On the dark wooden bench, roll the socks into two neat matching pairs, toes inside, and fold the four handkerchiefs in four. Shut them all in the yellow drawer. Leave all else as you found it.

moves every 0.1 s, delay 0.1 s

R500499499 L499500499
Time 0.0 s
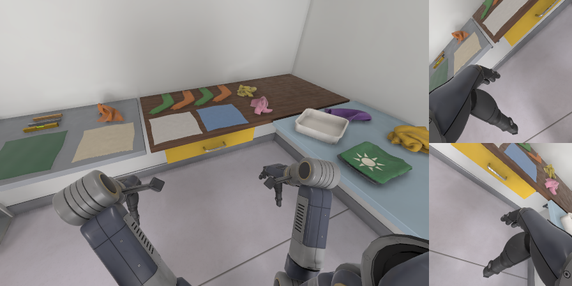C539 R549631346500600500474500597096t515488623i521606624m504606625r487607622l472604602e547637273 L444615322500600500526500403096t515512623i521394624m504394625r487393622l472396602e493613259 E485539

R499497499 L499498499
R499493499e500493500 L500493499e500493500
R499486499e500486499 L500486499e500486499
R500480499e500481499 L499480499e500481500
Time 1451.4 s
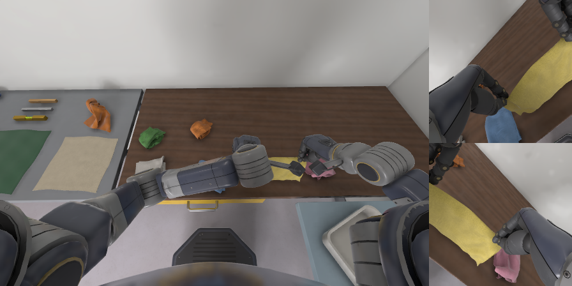C558 R572630314500600501479499598000t512549622i521545624m501553626r487546621l473549609e620581222 L527630314500600501481501402000t513461624i522451625m508450625r487453622l472451609e455619288 E500557

R499517494491500500500e506495514 L499517493491500500500
R499519503491500500500e507499524 L499518504492500500500
R499518511491500499500 L499519511491500500500
R499518515492500499500 L499519515492500499500
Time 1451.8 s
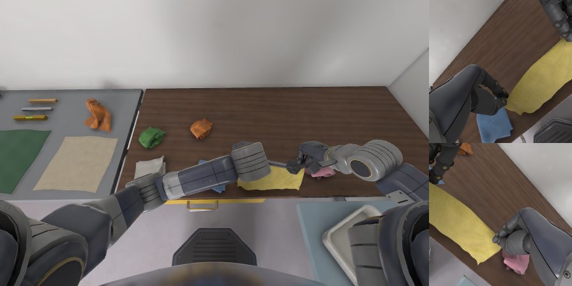C557 R572638315500599487479513597000t512549622i521545624m501553626r487546621l473549609e623581232 L528638314499599487481487403000t513461624i522451625m508450626r487453622l472451609e454620286 E500557

R499516516494500500500 L499516516494500499500
R499514515495500500500 L499514515495500500500
R498512516496500500500 L498512516495500500500
R498511517496500500500 L498511517496500500500
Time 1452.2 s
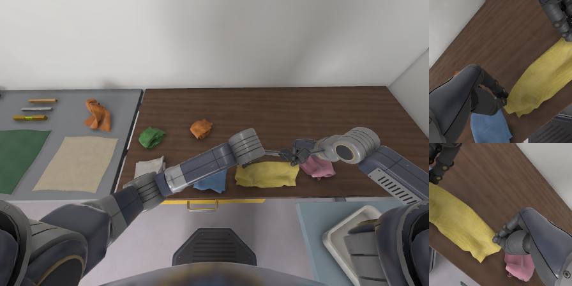C558 R572645321500598478479521595000t512549622i521545624m501553626r487546621l473549609e623583244 L527645321500598478481478404000t513461624i522451625m508450626r487453622l472451609e453620286 E500557

R499510518496500500500 L499510518496500499500
R499509518496500500500 L499510518496500499500
R499509517496500500500 L499509517497500500500
R499509516497500499500 L499509516497500500500
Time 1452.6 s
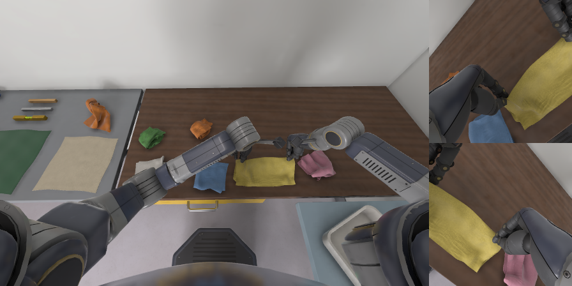C558 R572650329500596471479528594000t512549622i521545624m501553626r487546621l473549609e622585255 L527650329500596472481473406000t513461624i522451625m508450626r487453622l472451609e453618289 E500557

R499508515498500499500 L499508515497500500500e501493509
R499508514498500500500 L498508514497500500500e500493508
R499508513498500500500 L499507513498500500500
R499507512498500500500 L499507512498500500500
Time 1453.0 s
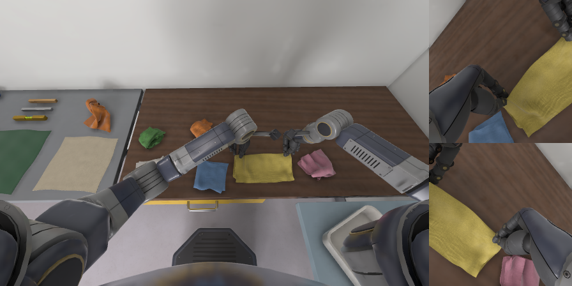C558 R572654336500595467479532592000t512549622i521545624m501553626r487546621l473549609e620586263 L527653335500595468481468407000t513460624i522451625m508449626r487453622l472451609e454615292 E500557

R499506511498500500500 L499507511498500500500
R499505511498500500500e496499515 L499506511498500499500
R499505510e496497515 L499505510
R499505509499500500500e495500513 L499505510499500500500
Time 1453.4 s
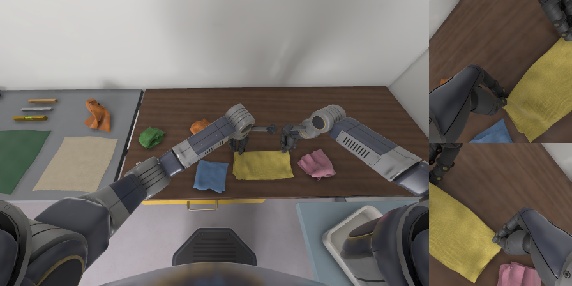C558 R572657341500593464479535591000t512549622i521545624m501553626r487546621l473549609e618586269 L527657340500594465481465408000t513460624i522451625m508449626r487453622l472451609e455614294 E500557

R499505509499500499500 L499504509499500500500
R499504508499500499500 L499504508499500500500
R499503508499500500500 L499504507499500500500
R499503507 L499504507
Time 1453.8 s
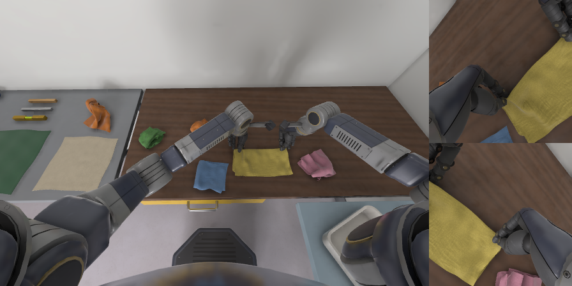C558 R572659345501593462479537591000t512549622i521545624m501553626r487546621l473549609e615586273 L527659344500593463481463409000t513460624i522451625m508449626r487453622l472451609e457612295 E500557

R499504506499500500500 L499503507499500499500
R500503506 L499503506
R499503506 L498503506
R499503506 L499503505500500500500
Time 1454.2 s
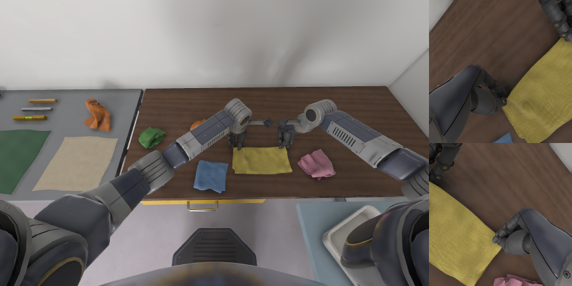C558 R572661348501592461479538590000t512549622i521545624m501553626r487546621l473549609e614587276 L527661348500592462481462409000t513460624i522451625m508449626r487453622l472451609e458610297 E500557

L499501503
R499499500500500500500
hold
hold
R499499499
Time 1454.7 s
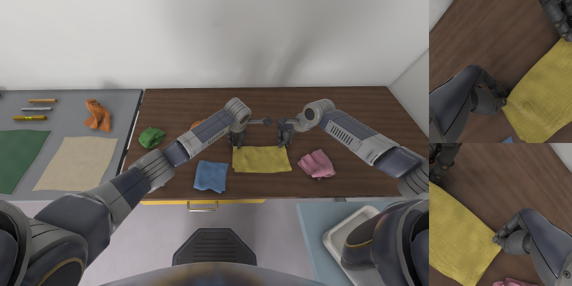C558 R572661349500592461479538590000t512549622i521545624m501553626r487546621l473549609e613587277 L527661349500592462481462409000t513460624i522451625m508449626r487453622l472451609e458610297 E500557

hold
Rt507527484i497485492m504488494r500503501l499503500 Lt507466482i497519490m497511494r500497501l500498501
Rt504505496i500504500m503501497r500509501l498510501 Lt504487494i499502498m497498498r500492500l498489502
Rt502477503i501520502m501518500r499526502l499522501 Lt503513500i500482500m498486499r498473502l499477501
Rt501468503i500524502m501520499r500524501l500523500 Lt503523501i500476500m500481500r499473501l501476499
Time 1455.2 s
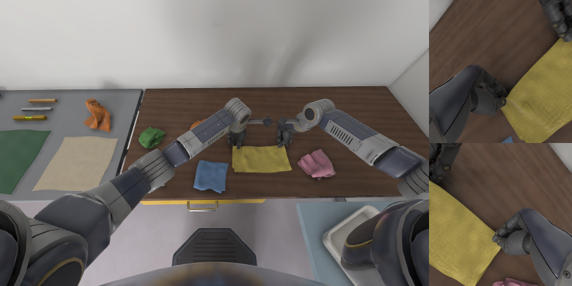C558 R572661349500592461479538590000t513548621i522551625m503560626r487558623l471560610e613587277 L527661349500592462481462409000t513460623i522446625m504444625r487442623l470440611e458610297 E500557

Rt503466503i500519501m501518499r501515499l501514499 Lt502525502i499477500m500484500r501483499l501487499
R499498499t501484500i499513499m501508499r501507498l501509499 Lt500513501i499488500m500487500r502494498l502492499
Rt500496500i499507499m500502500l501505499 L499498499t500503500m500493500l501496499
Lm500497500
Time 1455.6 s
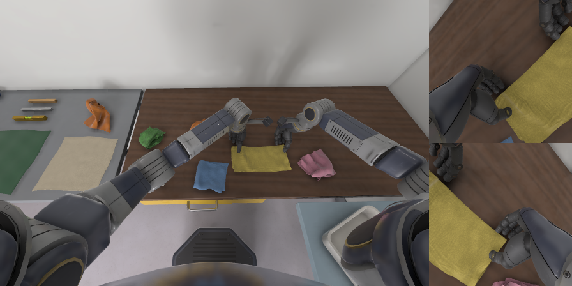C558 R572661349500592461479538590043t515517624i522574625m504576625r488575621l472577609e613587277 L527661349500592462481462409043t515482625i521424625m504425625r488424622l472423610e458610297 E500557

R499498499
R499498500501500500500 L500498499
hold
R500498499 L499499499
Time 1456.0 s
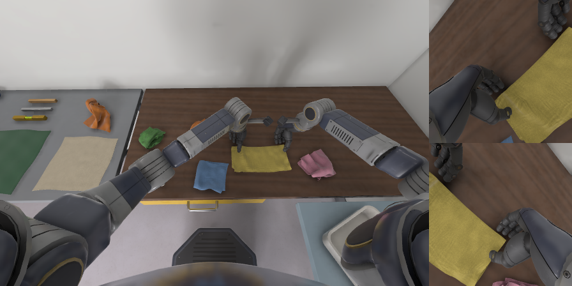C558 R572661349500592462479537590043t515518624i521575625m504576625r488576621l472578609e613587277 L527660349500592462481462409042t515482624i521424625m504425625r488424622l473422609e458610297 E500557

L499499499501499500500
hold
L499499499
hold
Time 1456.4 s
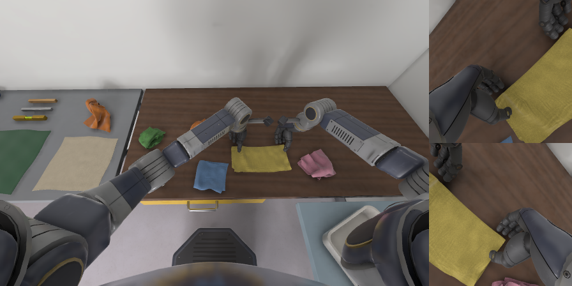C558 R572660349500592462479537590043t515518624i521575625m504576625r488576621l472578609e613587277 L527660349501593462482463409042t515482624i521424625m504425625r488424622l473422609e458610297 E500557

R499499499501500500500
R499498499
L499498499
hold
hold
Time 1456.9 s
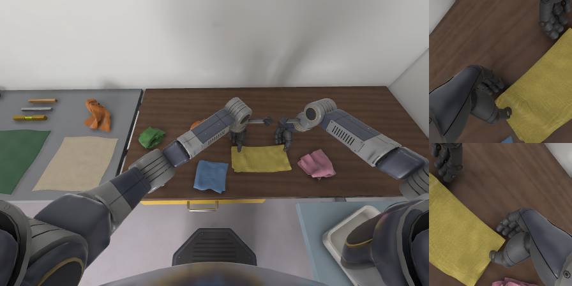C558 R572660349500593463479537591043t515518624i521575625m504576625r488576621l472578609e614587276 L527660349501593462482463409042t515482624i521424625m504425625r488424622l473422609e458610297 E500557

hold
R499495500501498499500t500505500i500499500m500499500r500498500l500497500 L498496500502501501500
R498490500503496499500t501513498i500495499m500497499 L498492501503503501500
R498487500504495499500t500505499i500499500m500499500 L498489501503503501500
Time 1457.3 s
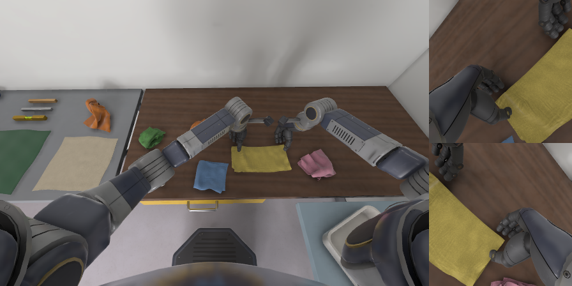C558 R572658350502593465477535591036t515523624i521574625m504575625r488574621l472576609e614586276 L527658349499593464480465409042t515482624i521424625m504425625r488424622l473422609e458610297 E500557

R498487499504495499500t500498500i500499500m500498500 L498488501504503501500
R498487499504494499500 L497488502505503501500
R498486500504493499500m500499500e504492499 L496488501504503501500
R497487500505493499500 L496488500505504502500
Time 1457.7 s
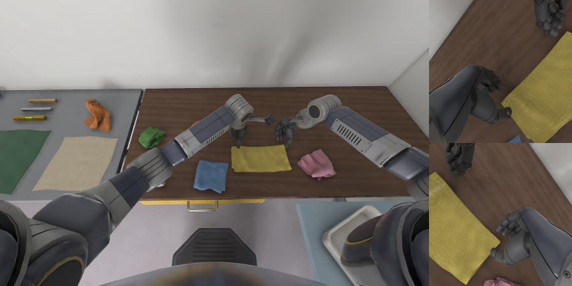C558 R572653350506595471469530590036t515522624i521573625m504573625r488574621l472575609e616584275 L526654350496595470476470407042t515482624i521424625m504425625r488424622l473422609e457609298 E500557

R497490499505492499500 L496488500506505501500
R496494498505491500500t500499500 L495488499505505500500
R495497497504489501500 L493488498505506499500
R493499495503488502500 L491488496505508498500
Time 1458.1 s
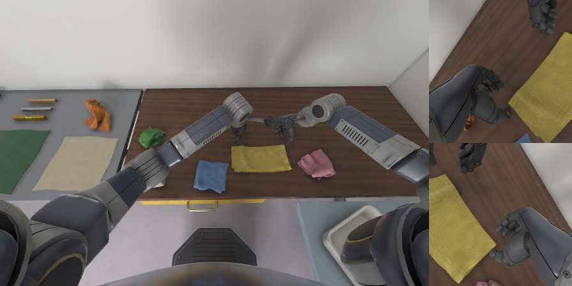C558 R570650350510597479456523587037t515521624i521573625m504573625r488574621l472575609e617583272 L524648351493598479469478408042t515482624i521424625m504425625r488424622l473422609e453611297 E500557

R492499495503487503500 L489487495505508497500e482505495
R490499493504486503500 L487487493505509497500
R488499491504485504500 L485487491505509496500
R487499489503485504500 L483489489506510496500
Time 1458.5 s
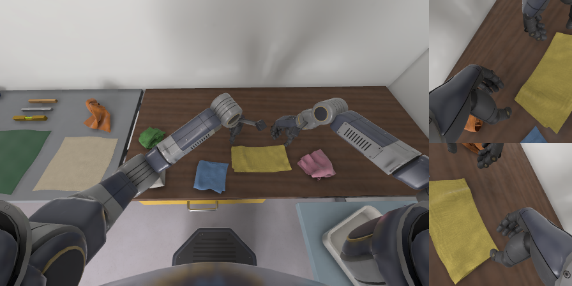C558 R566650348509599486438516576037t515521624i521573625m504573625r488574621l472575609e617586269 L519643348496599488456487411042t515482624i521424625m504425625r488424622l473422609e445614293 E500557

R485499489503484504500e500504496 L481489489506510497500
R484499488504484504500e500504496 L480489488506510497500
R485499487504484504500 L480489487506510496500
R485500487503483504500 L479490486506510496500
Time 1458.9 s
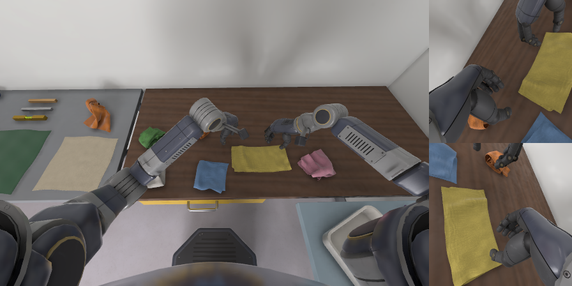C558 R560650343505600494420508560037t515521624i521573625m504573625r488574621l472575609e618588266 L511638344500600498442499418042t515482624i521424625m504425625r488424622l473422609e436620284 E500557

R485500488503484503500 L479492486505510496500
R487499490503485503500 L479494486505510497500
R489499491503485503500 L480494487506510497500
R491501493502486503500 L481495488506510495500
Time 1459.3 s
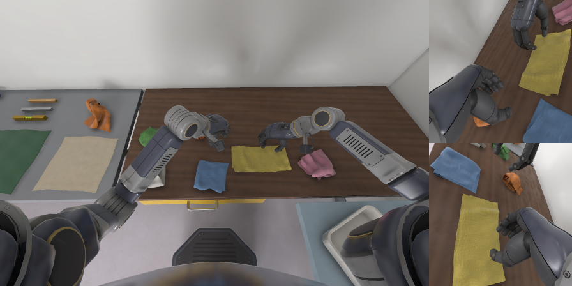C558 R555650339501600499408502539037t515521624i521573625m504573625r488574621l472575609e616592265 L502635339506600507431509428042t515482624i521424625m504425625r488424622l473422609e431626272 E500557

R492503494501487501500 L482496488505510493500
R492505495500489500500e497500509 L483497488505509493500
R493507496500490500500e496500509 L483497489505508493500
R494508496500491500500e495502508 L484497490504508494500
